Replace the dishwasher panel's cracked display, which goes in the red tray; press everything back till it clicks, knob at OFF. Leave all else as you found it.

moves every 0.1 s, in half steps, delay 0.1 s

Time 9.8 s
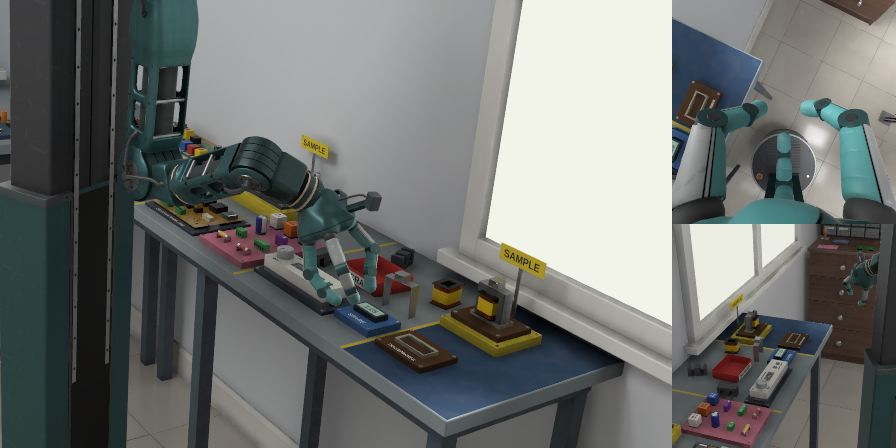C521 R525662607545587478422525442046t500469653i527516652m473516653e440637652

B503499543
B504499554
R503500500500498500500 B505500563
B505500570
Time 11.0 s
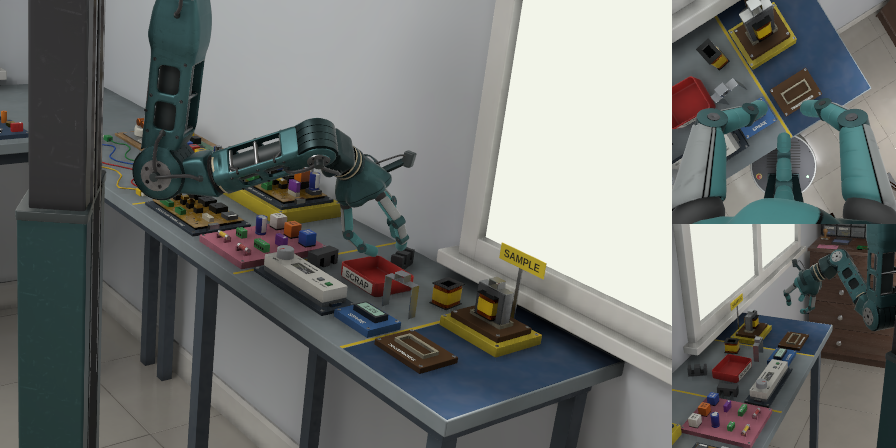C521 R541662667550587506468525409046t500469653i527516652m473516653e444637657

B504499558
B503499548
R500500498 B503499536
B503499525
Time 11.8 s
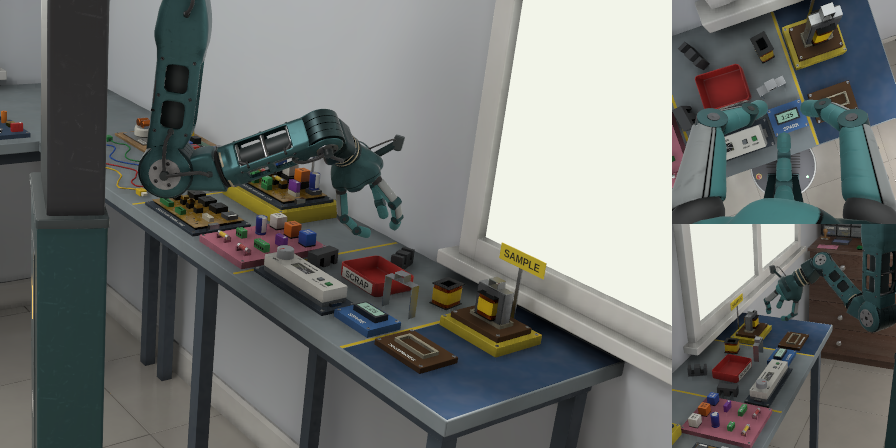C521 R538662687548586516486525404046t500469653i527516652m473516653e445637660

hold
hold
hold
hold
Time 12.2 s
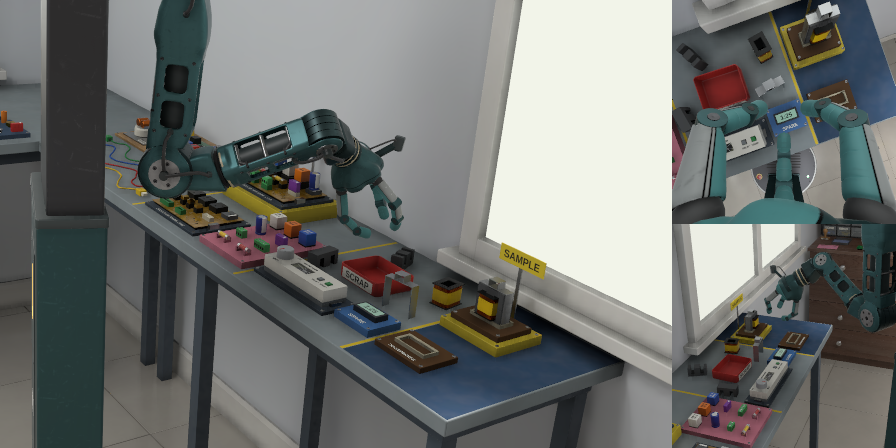C521 R538662687548587515485525404046t500469653i527516652m473516653e445637660

B500500500
R500504500
R500514500e500514500
R500520500e500522500
R500516500e502520500
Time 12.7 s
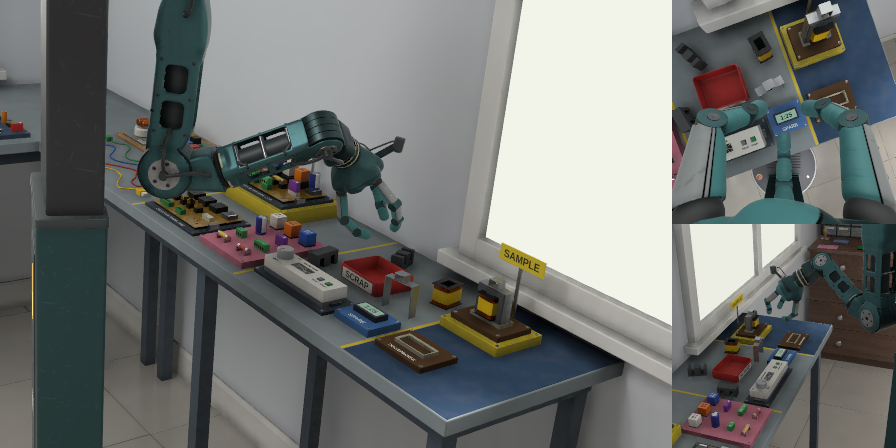C521 R538664687548587515485525404046t500469653i527516652m473516653e445639660

hold
hold
hold
hold
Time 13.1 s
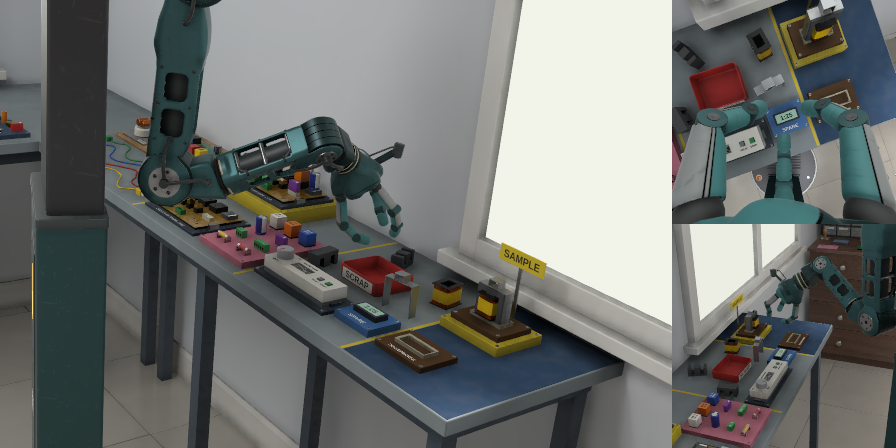C521 R538665687548587515485525404046t500469653i527516652m473516653e445640660

R484506516498496504500
R468510534494492510500
R450516554492490516500
R438520568490488520500
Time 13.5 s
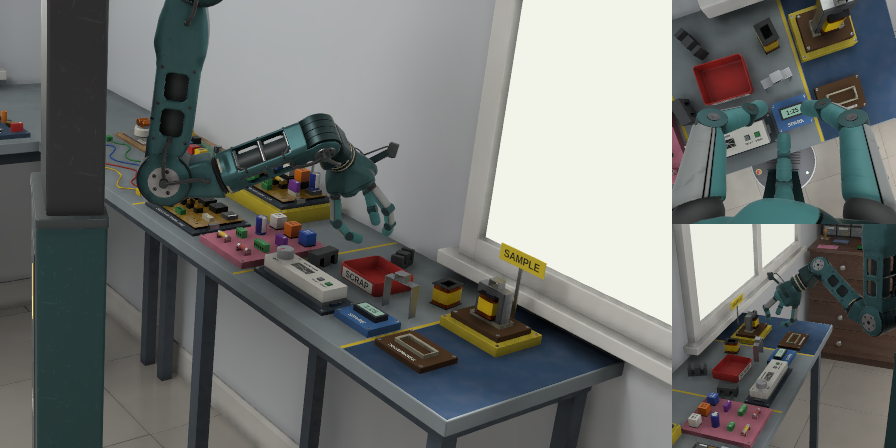C521 R534666691543589514487522403046t500469653i527516652m473516653e445640659

R430524576490484522500
R430522576490484522500
R430524576490484522500
R430526578490484522500
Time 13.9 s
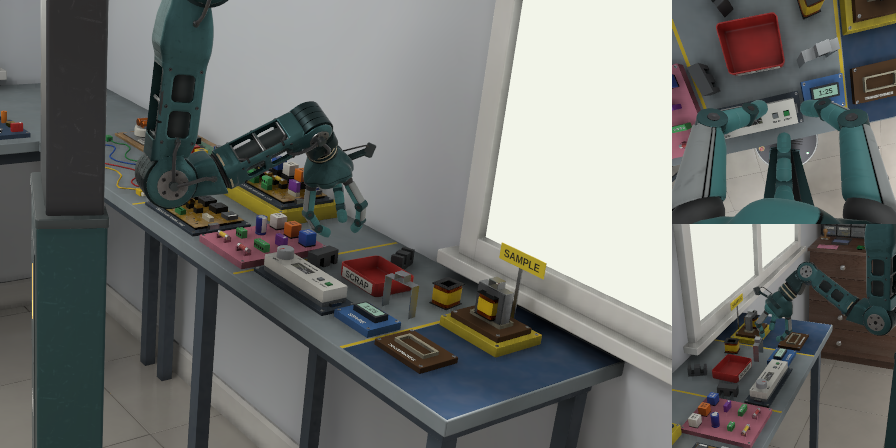C521 R519671707528595511495512401046t500469653i527516652m473516653e445640656

R430528578490484524500
R432530576490484524500
R434538572490484522500
R440544564492484520500
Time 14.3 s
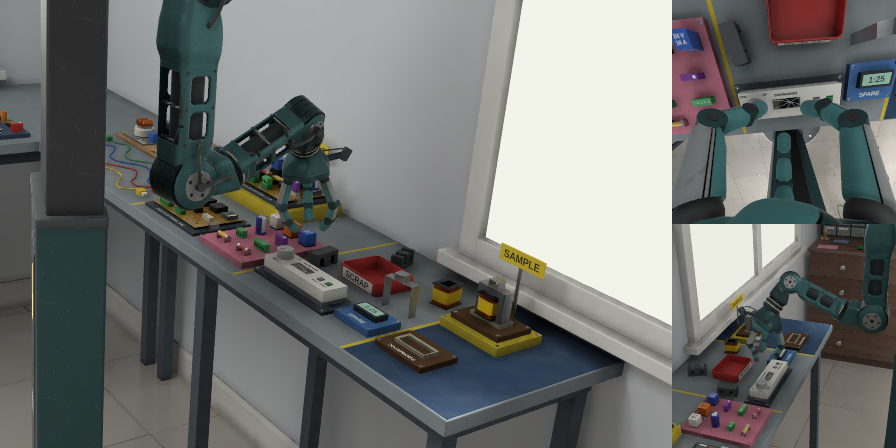C521 R502679724509600504506503400046t500469653i527516652m473516653e454641659

R458542544494488516500
R478536524496492512500
R492522510498496508500
hold
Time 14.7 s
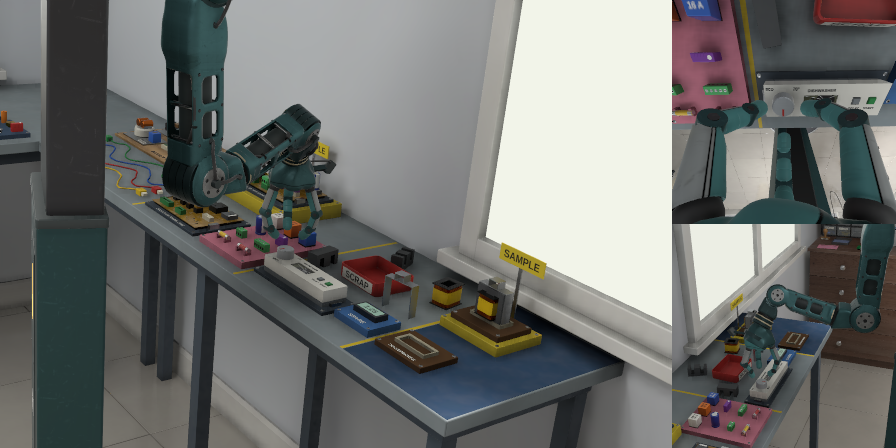C521 R496686731501600500512500401046t500469653i527516652m473516653e457641662

hold
hold
R498514498
R498528496
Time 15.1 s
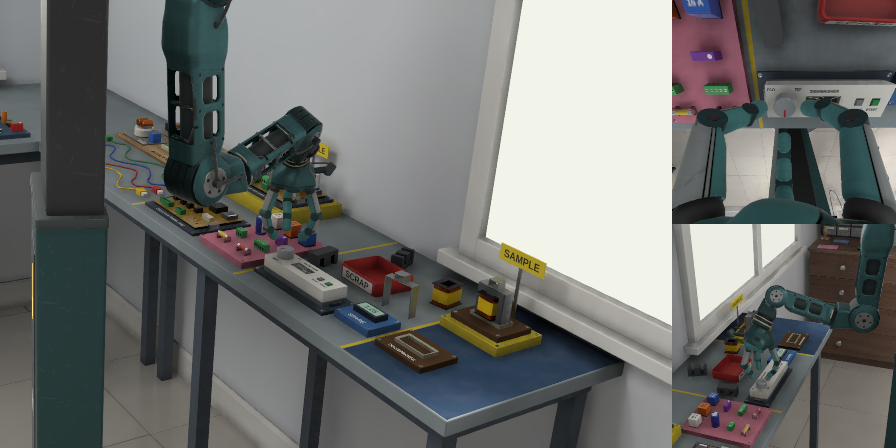C521 R496687731500600500513500401046t500469653i527516652m473516653e457641663

R498536496
R500532498502500498500
R500528498
R500524500
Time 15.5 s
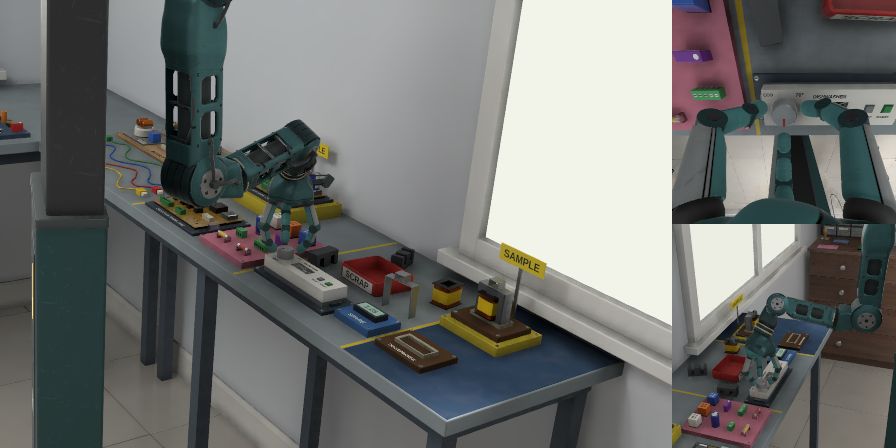C521 R496694730500600500513500401046t500469653i527516652m473516653e456641662

R500516500
hold
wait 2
Rt500505500i496498500m504497500
hold
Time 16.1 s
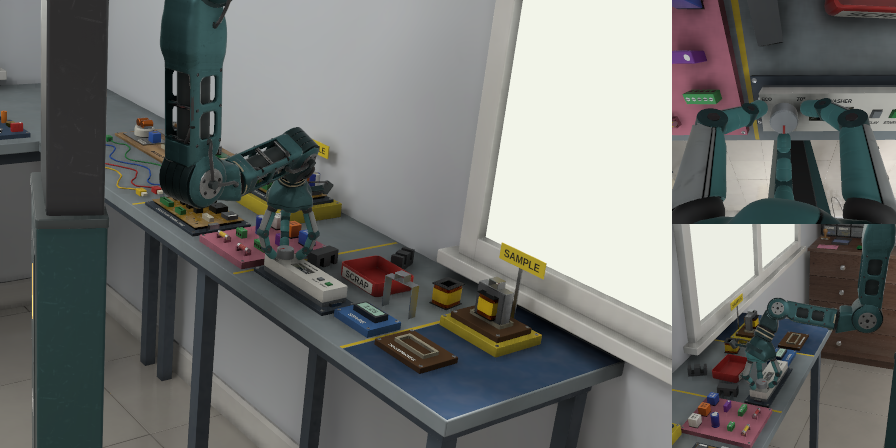C521 R496696730501600501513501401046t500469653i527516652m473516653e456641661

Rt500505500i496498500m505497500
Rt500505500i496498500m505497500
Rt500505500i496498500m505497500
Rt500500499i496498500m505497500
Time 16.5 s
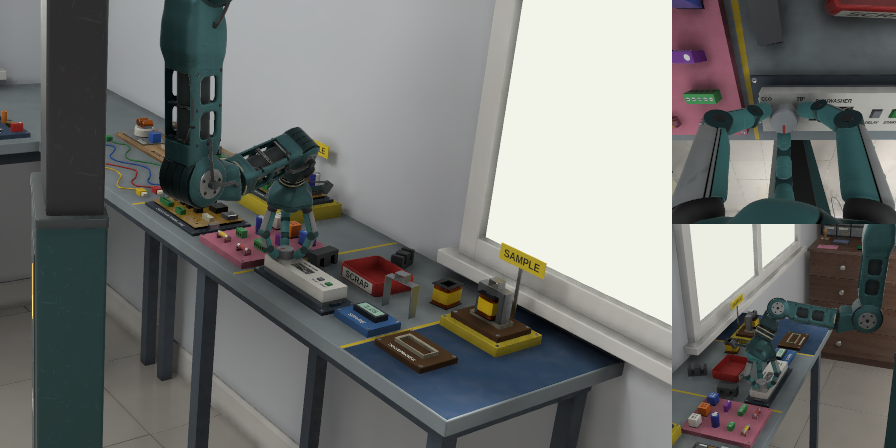C521 R496696730501600501513501401034t500475653i523513652m478513653e456641661

Rt500506498i494496498m507496497
Rt500519491i479488488m522487487
Rt500529485i467481477m533481476
Rt500532481i464479472m536479471
R500496500t500531482m536479472
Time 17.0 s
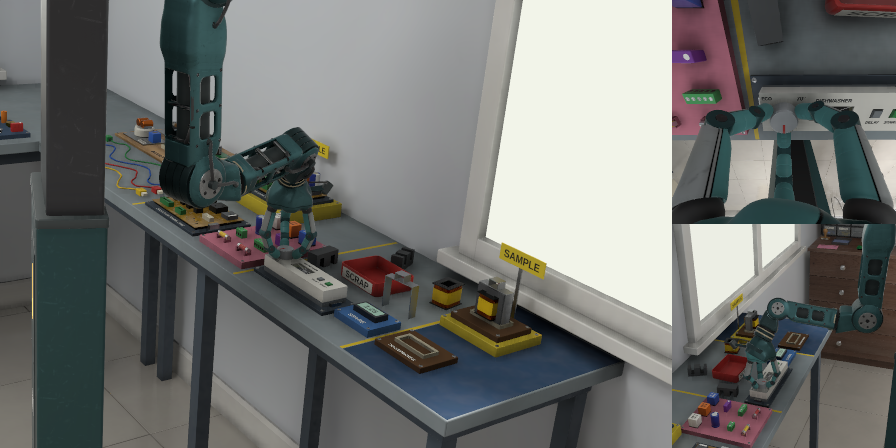C521 R495697730500600500513500401028t500477652i520512652m481511652e456641661

R502490500
R502486502m535480473
R502482502
R502478500
R502484500
